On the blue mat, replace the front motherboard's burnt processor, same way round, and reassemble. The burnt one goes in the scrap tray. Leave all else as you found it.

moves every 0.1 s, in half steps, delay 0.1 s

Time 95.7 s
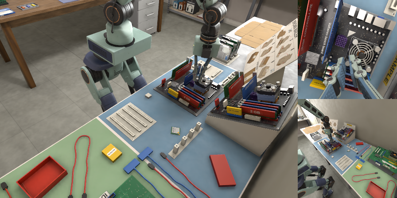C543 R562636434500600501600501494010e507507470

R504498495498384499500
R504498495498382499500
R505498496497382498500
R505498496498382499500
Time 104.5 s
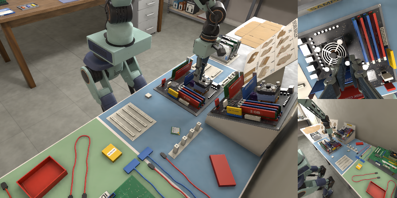C543 R562634433500600500425500434014e494510448

R497502500500586500500
R499504502501598498500
R499502502501598498500
R497502500500600500500
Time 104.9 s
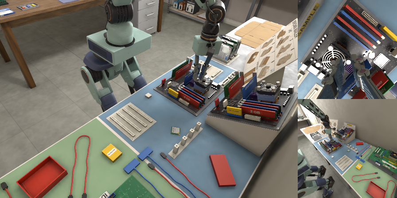C543 R562634433500600500400500492018e496509452

R500502500500600500500
R500502500500600500500
R500502500502598501500
R500502500501588498500
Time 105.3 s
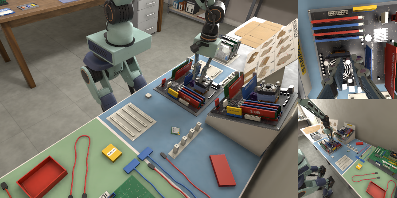C543 R562635433500600500422500562018e499507457

R500502500500572500482
R499500502500530500500
R500498500500486500500
R500498497500444500500
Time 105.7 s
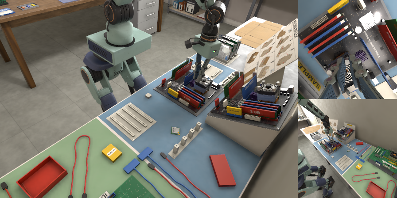C543 R562635434500600500450500587011e500507460

R500496497500414500500
R500496497500402500500
R501496496497400500500
R501494496497398500500
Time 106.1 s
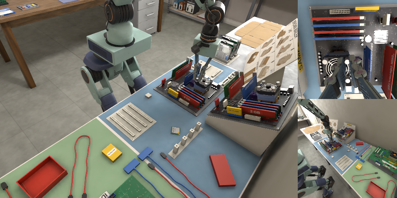C543 R562635434500600500409500541010e498508457

R501494496500398500500
R502494497500398500500
R504492495498402499500
R504492495498410499500
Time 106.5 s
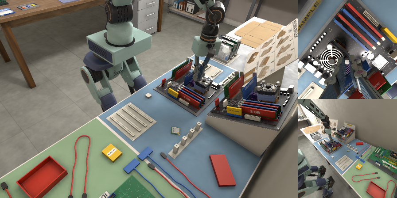C543 R562635434500600501405500468010e496509452

R504492495498424499500
R502496497498454499500
R503500500500484500500
hold
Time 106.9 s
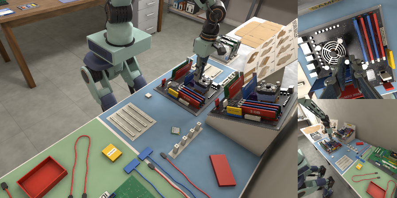C543 R562634433500600500429500430010e493510448

hold
R501484498
R500466500
R500444500498510499500
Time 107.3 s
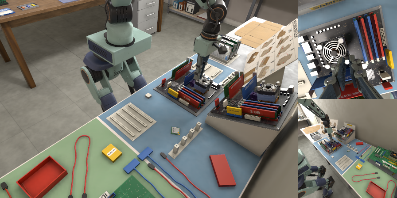C543 R562632433499600500429500429010e493510448

R500434497498524499500
R500434487500550500500
R496444472500576500500
R493466450501592498500
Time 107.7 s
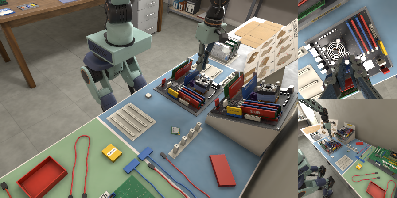C543 R562618431500600500412500453010e489505455

R493486434501600498500
R492498426502604501500
R491500423500604500500
R490500424498602499500
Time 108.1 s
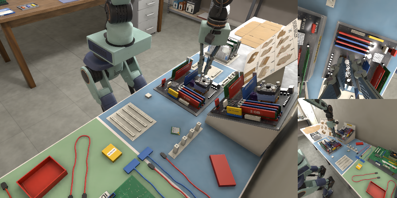C543 R560615417500600501403500526010e490506455

R488500423498604499500
R492500426500604500500
R493500424500604500500
R491500423500606500500
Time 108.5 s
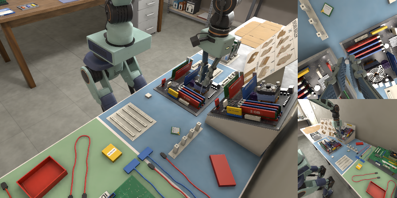C543 R558615400500600501451499587010e493509450

R490502424500604500500
R490510427500604500500
R491520430498602499500
R494534442498588499500
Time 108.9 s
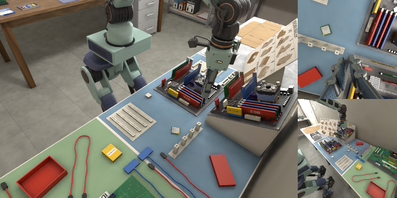C543 R556616383500600501527499596010e499514444

R495546454498574499500
R498548473499548502500
R499536492499520502500
R500520500498506499500
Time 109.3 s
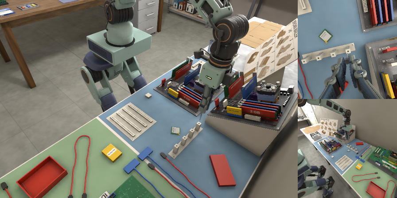C543 R555626375499600501568500574010e504521439

hold
R499500502500500500500
hold
R500500500
R503504502
